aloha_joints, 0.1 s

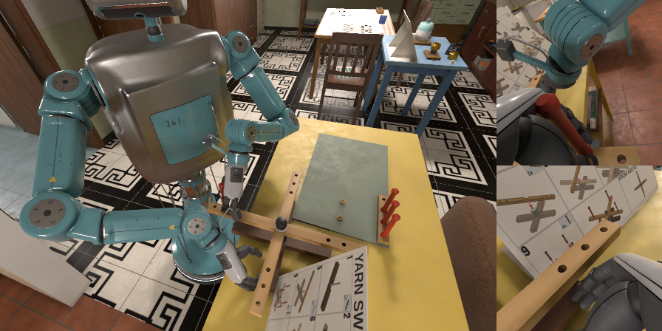R joints 66 31 -91 94 30 -49 136, 537 -39 40, 13 71 -69, 80 -48 -35, 39, tips 15 20 124, 21 74 125, 4 74 125. L joints 39 19 -57 123 32 -86 51, 359 -26 112, -20 -23 -95, -88 47 7, 12, tips 15 -33 124, 22 -59 125, 4 -61 125. Torso joints 362. Base. Camera 759 -207 678, -60 41 -69, 59 81 -4
[0.688, 0.337, -0.988, 2.152, 0.553, -1.504, 0.885, 0.13, 0.015, -0.033, 0.124, 0.022, -0.059, 0.125, 0.004, -0.061, 0.125, 1.153, 0.537, -1.588, 1.641, 0.516, -0.863, 2.365, 0.40, 0.015, 0.020, 0.124, 0.021, 0.074, 0.125, 0.004, 0.074, 0.125, 0.362, 0.000, 0.000, 0.000]

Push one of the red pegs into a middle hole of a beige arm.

[0.685, 0.338, -0.989, 2.144, 0.552, -1.496, 0.880, 0.00, 0.017, -0.047, 0.120, 0.020, -0.049, 0.123, 0.004, -0.057, 0.123, 1.151, 0.533, -1.592, 1.627, 0.524, -0.858, 2.358, 0.45, 0.015, 0.020, 0.124, 0.021, 0.082, 0.126, 0.004, 0.074, 0.125, 0.362, 0.000, 0.000, 0.000]
